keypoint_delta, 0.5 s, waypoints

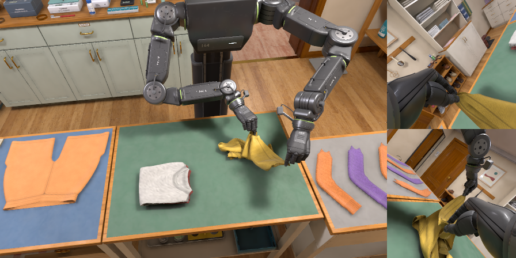R 208 795 640, 25 87 -43, 43 -50 -75, 0, tips 12 33 105, 14 45 106, 6 38 53, -9 36 47, -18 35 43. L 280 715 448, -7 98 -20, 33 21 92, 0, tips 14 -34 105, 16 -46 106, 5 -38 53, -9 -36 47, -18 -35 43. Base. Camera 1695, -3 77 64, 100 4 0

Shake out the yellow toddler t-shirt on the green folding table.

R468429502504497495504496496t502523490i504479490m500499501r500499500l501499501 L501471507501499500501500500t501479492i502522490m500500500r500501500l500500500
